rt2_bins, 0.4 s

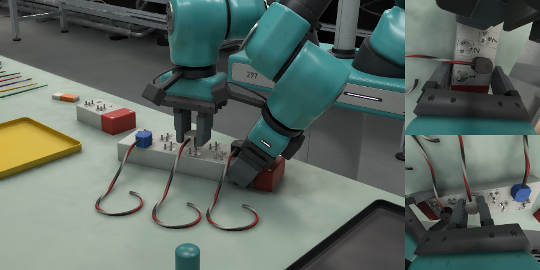R 644 13 70, 1 0 -100, 20 -98 0, 24. L 606 95 33, -7 -56 -83, -96 -19 21, 79. Camera 1297 489 403, -76 -53 -38, -58 82 1

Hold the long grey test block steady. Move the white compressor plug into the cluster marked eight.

0 115 113 130 128 128 128 220 128 128 130 128 128 128 87
